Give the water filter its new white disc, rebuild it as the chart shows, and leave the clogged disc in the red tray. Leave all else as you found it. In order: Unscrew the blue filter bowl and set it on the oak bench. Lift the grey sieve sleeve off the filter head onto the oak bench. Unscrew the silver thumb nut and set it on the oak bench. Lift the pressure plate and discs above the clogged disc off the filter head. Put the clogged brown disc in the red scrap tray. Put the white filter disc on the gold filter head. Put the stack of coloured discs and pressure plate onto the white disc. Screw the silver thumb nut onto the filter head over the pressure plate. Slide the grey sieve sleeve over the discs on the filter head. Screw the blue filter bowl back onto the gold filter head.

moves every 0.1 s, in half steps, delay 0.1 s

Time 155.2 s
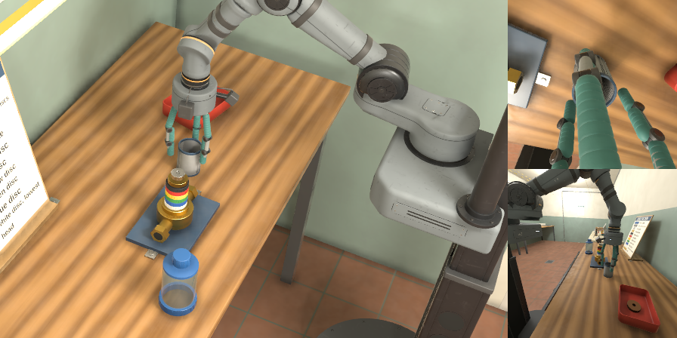C542 R501831630500600500429500570076e539713622

R500498500500500500477
hold
R500500500
hold
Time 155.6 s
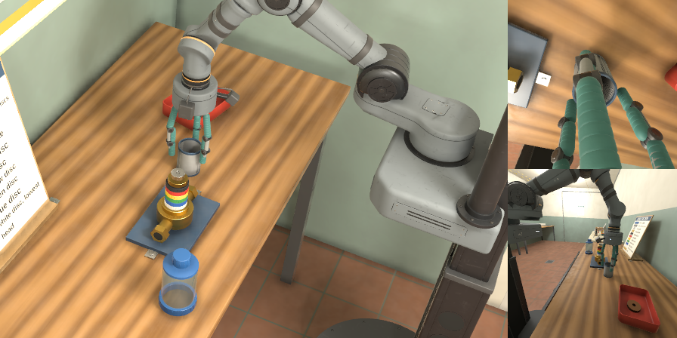C542 R501831630500600500429500570065e539713622

hold
hold
hold
R500500500500500500496
R500498500
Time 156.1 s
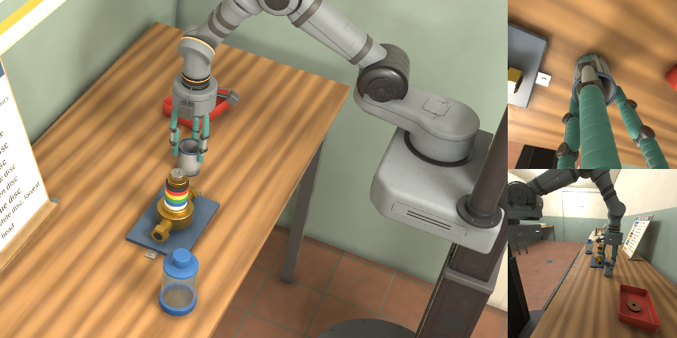C542 R501831630500600500429500570056e539713622

R500488500
R500472500500502500500
R500444497500512500500
R500418492500524500500
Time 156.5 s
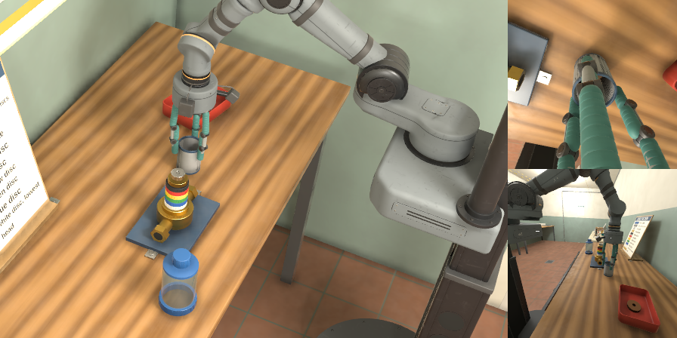C542 R501828630500600500429500571056e540711622

R498402479500530500500
R498402469499530499500
R495406455500530497500
R493414442501532499500
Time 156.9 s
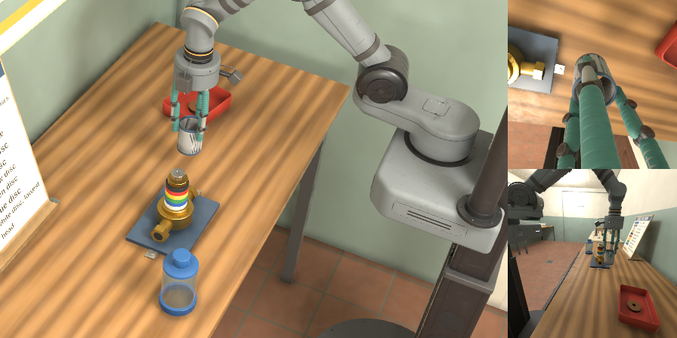C542 R501806625499600500447500585056e550698615

R491426427501532499500
R490436416499530499500
R488450406499530499500
R487466402500530500500
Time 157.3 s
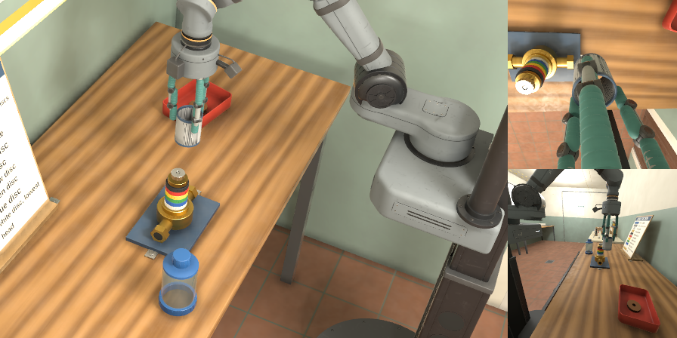C542 R499792611500600500465500594056e552694607

R488484397500530500500
R489498401500528500500
R492512425500518500500
R493522454
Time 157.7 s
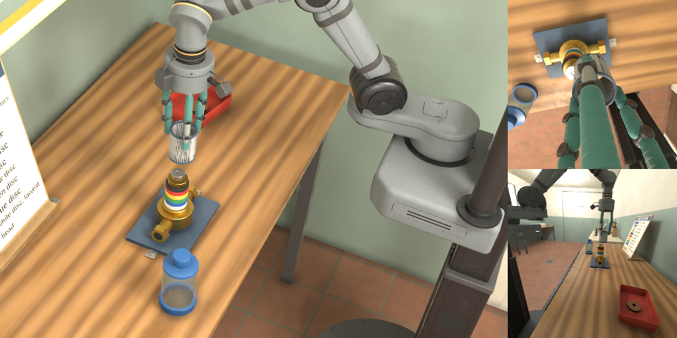C542 R496787590500600500487500599056e551693594

R496516480
R500506494
hold
hold
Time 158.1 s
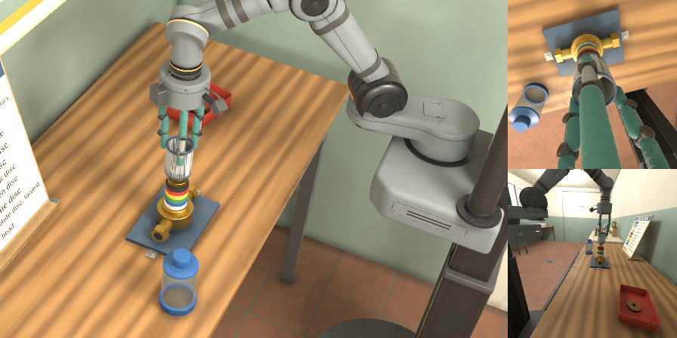C542 R495790583500600500490500599056e550695591

R501518501
R500538503
R499542501
R500540500
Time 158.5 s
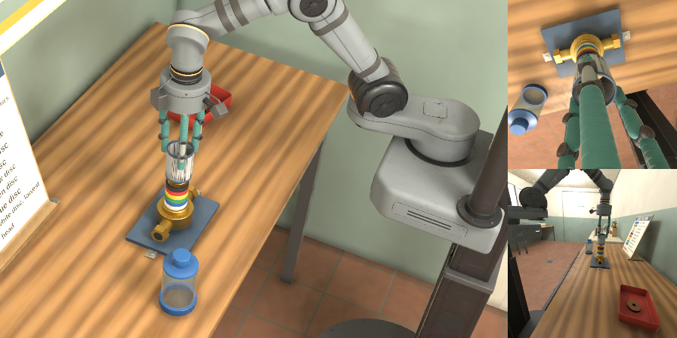C542 R495795584500600500490500599056e547696591

R500544500
R500550500
R500558500
R500560500
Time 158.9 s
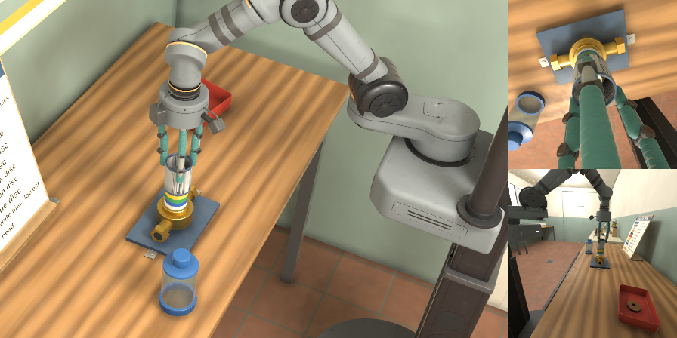C542 R495806583500600500490500599056e543700590

R500546500
R500526500
R500510500
hold
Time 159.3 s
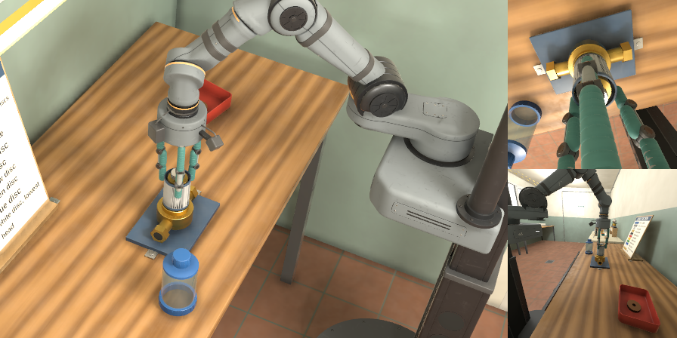C542 R495814584500600500490500599056e541703590

hold
R500502500500500500514
hold
R500500500
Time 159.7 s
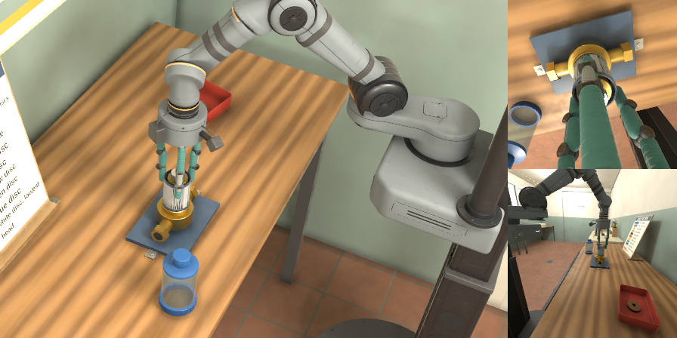C542 R495814584500600500490500599057e541703590

hold
hold
hold
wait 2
R500484500500484500500
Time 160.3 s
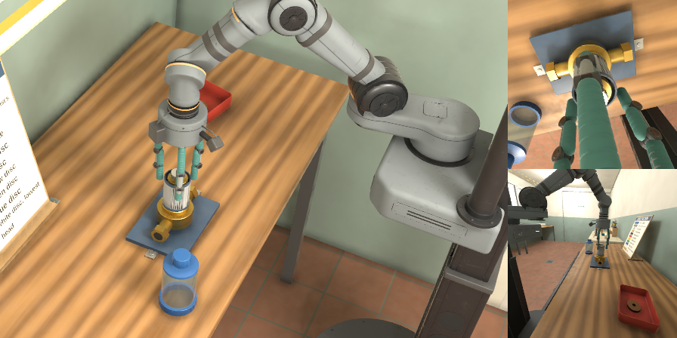C542 R495814584500600500490500599070e541703590

R500464500500468500500
R500446500500462500500
R503438497500464500500
R503436476500464500500
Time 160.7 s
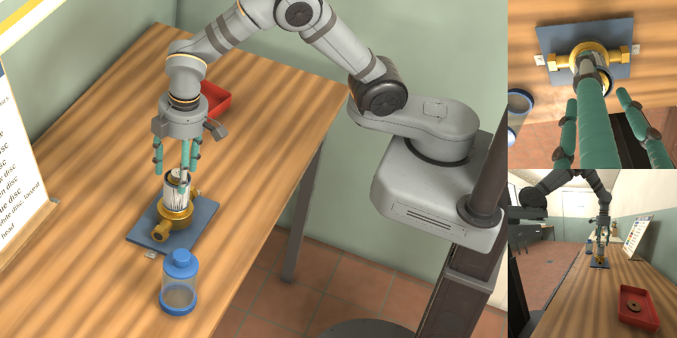C542 R495806583499600500468500595070e545699591

R505440450501462499500
R509456419501462499500
R511470399500462500500
R510482390500464500500
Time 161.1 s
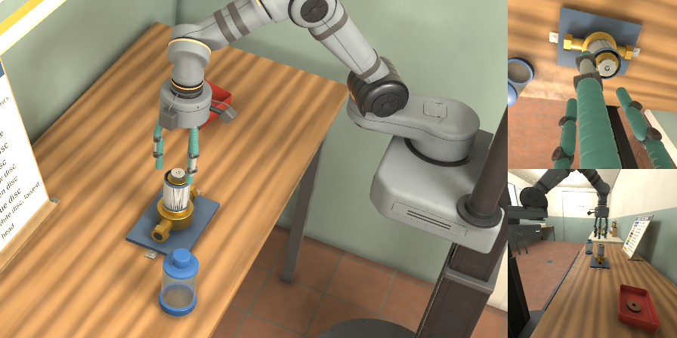C542 R496795574499600500446500584070e549696586

R511490389500464500500
R513500390500464497500
R513508390499464499500
R510518393500464500500
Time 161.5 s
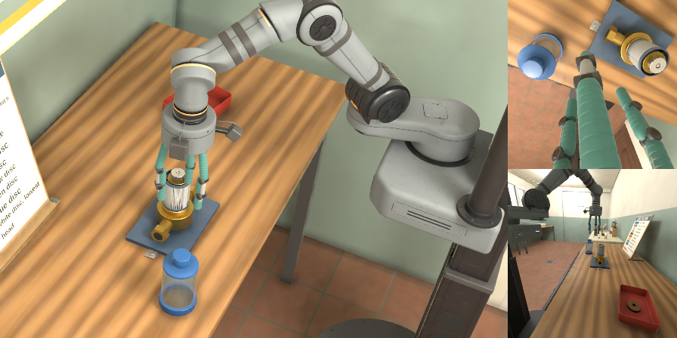C542 R499792550500600500425500566070e549698572

R509526400499462501500
R508532426499462501500
R504534457499466501500
R502522483499480501500
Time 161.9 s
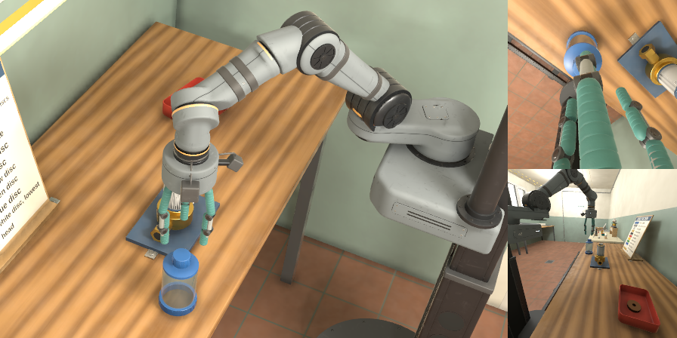C542 R501798529500600500409500542070e548703558

R501508496
hold
R500500500499500499500
hold
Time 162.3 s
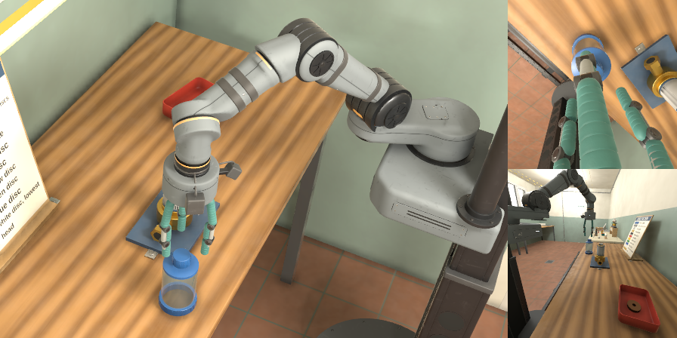C542 R501801527499600500406500534070e547705557

R499500501
hold
hold
R500500500500500500486
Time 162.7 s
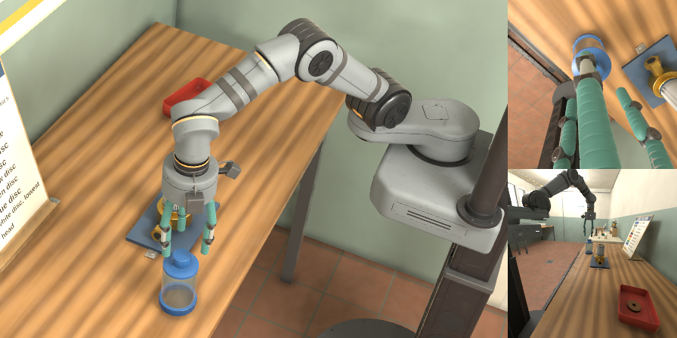C542 R501801527500600499406500534070e547705557

hold
hold
hold
hold
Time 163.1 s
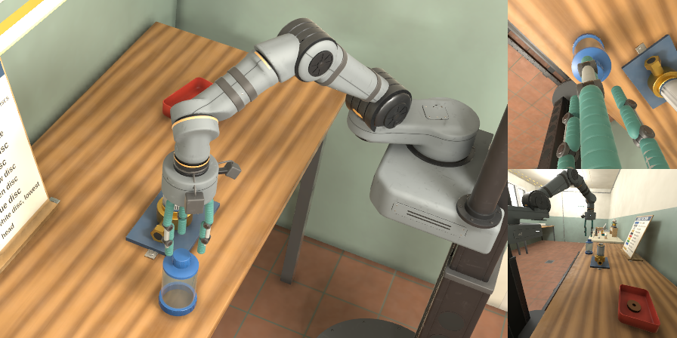C542 R501801527500600499406500534056e547705557

hold
R499514501500492500500
R496538502500480500500
R496550502500470500500
R497544500500468500500
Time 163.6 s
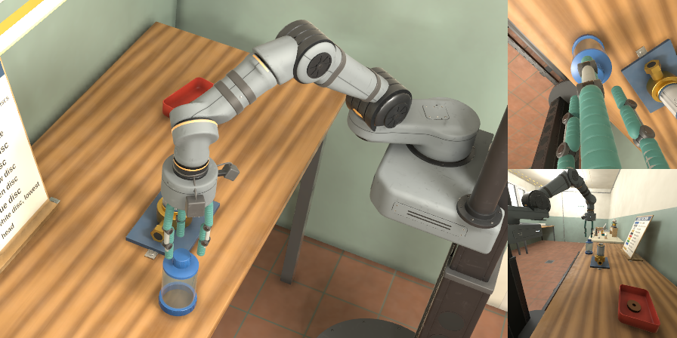C542 R501806527500600500403500525056e545708556

R500530500500474500500
hold
R501502501
R500500500
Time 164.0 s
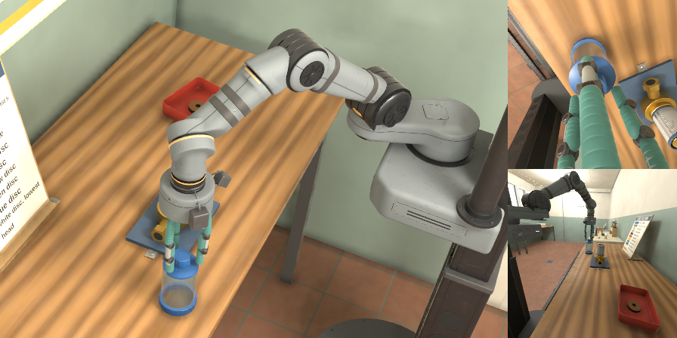C542 R501811527500600500400500510056e544710556

hold
R500500500500500500472
hold
hold
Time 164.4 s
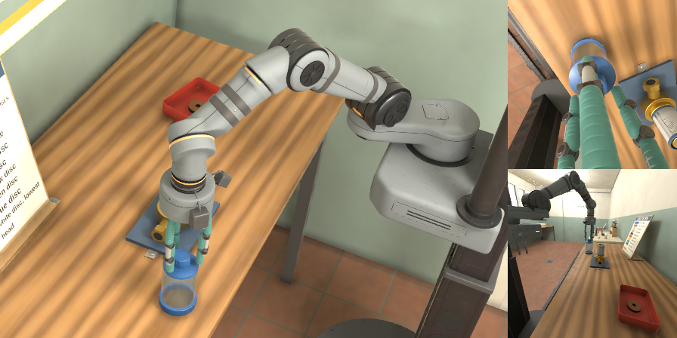C542 R501811527500600500401500510054e544710556

hold
hold
hold
hold
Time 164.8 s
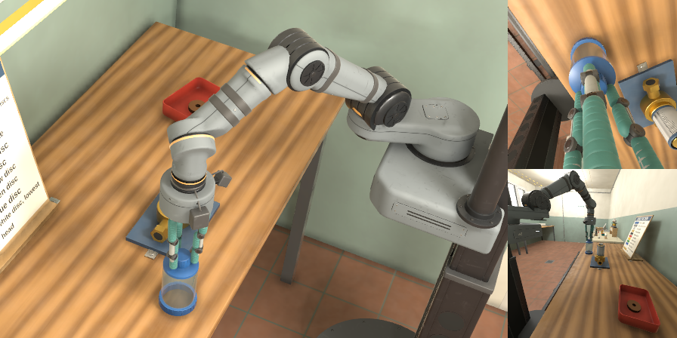C542 R501811527500600500401500510035e544710556

R500500500500500500492
R500494500
R500482500
R499458501500490500500
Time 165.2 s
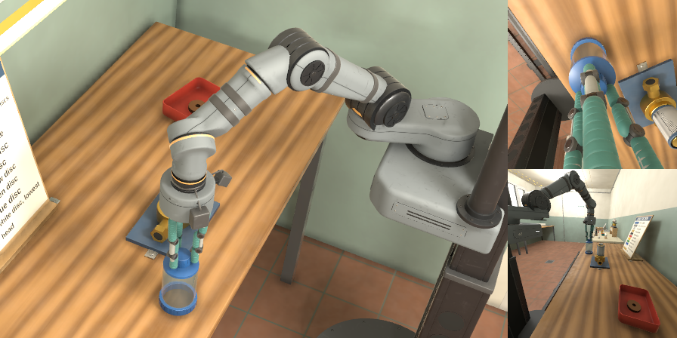C542 R501810527500600500401500510034e544710556

R500434506500476500500
R498414514500466500500
R497406527500464500500
R496410543500464500500
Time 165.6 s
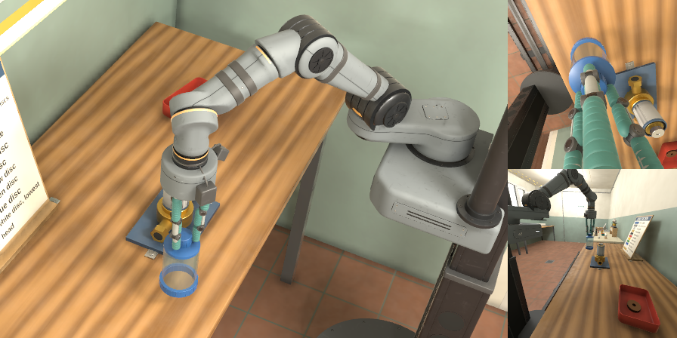C542 R500795529500600500400500491034e547704559

R494418557500464500500
R492428568500462500500
R491438578501462499500
R491450584501464499500
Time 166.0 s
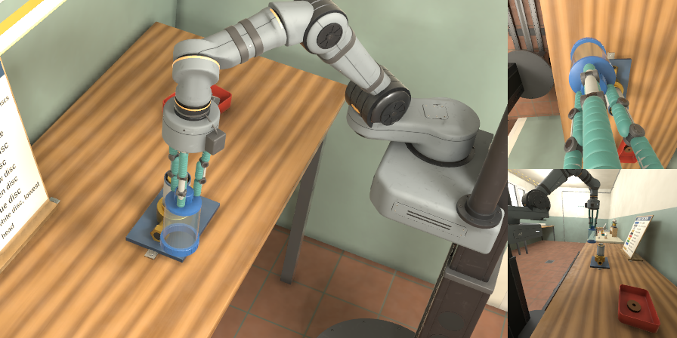C542 R499778542499600499407499464034e551697568

R490458588500464500500
R491466594500462500500
R491476597500462500500
R489484598500462500500
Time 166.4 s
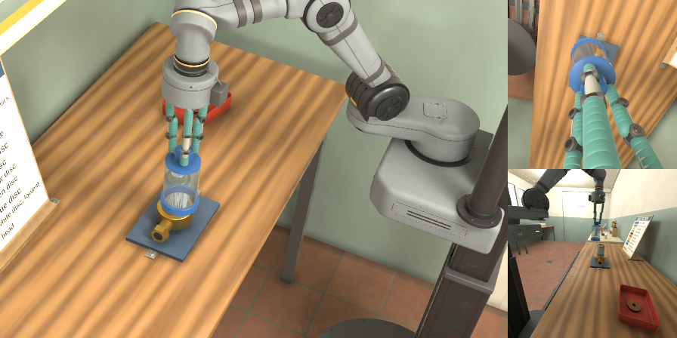C542 R497770562500600499420499440034e553694579

R491494594501464499500
R491504581503472500500
R494512560501486501500
R499512534
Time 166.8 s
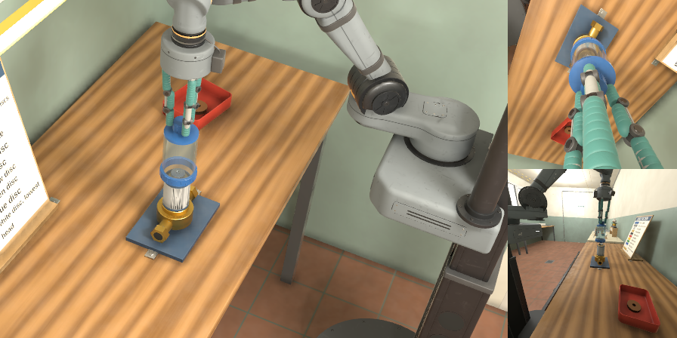C542 R495770582500600499436500423034e553693592

R499506513
hold
hold
hold
